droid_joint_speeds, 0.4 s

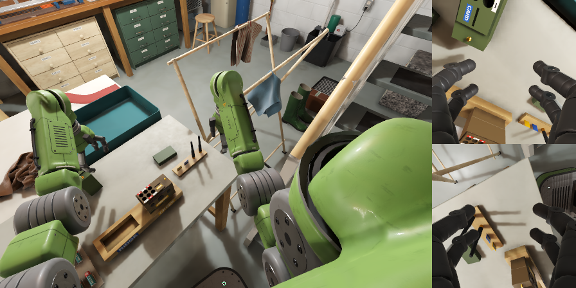R joints 18 -11 82 43 119 151 -70, 496 -328 1019, 1 2 -100, -98 18 0, 72, tips 18 -43 147, 18 44 147, -18 44 146, -18 -44 146. L joints -9 59 -2 49 130 134 -84, 684 106 1013, 0 0 -100, 73 -69 0, 71, tips 18 44 147, 18 -43 146, -18 -43 146, -18 44 146. Torso joints 781. Base. Camera 99 -42 1621, 52 -34 -79, -54 -84 0

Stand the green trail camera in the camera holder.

[0.00, 0.00, 0.00, 0.00, 0.00, 0.00, 0.00, 0.43, 0.000, 0.000, 0.000, 0.000, 0.000, 0.000, 0.000, 0.000, 0.000, 0.000, 0.000, 0.000, 0.09, 0.06, -0.09, -0.02, 0.06, -0.08, 1.68, 0.43, 0.000, 0.000, 0.000, 0.000, 0.000, 0.000, 0.000, 0.000, 0.000, 0.000, 0.000, 0.000, 0.000, 0.000, 0.000, 0.000]
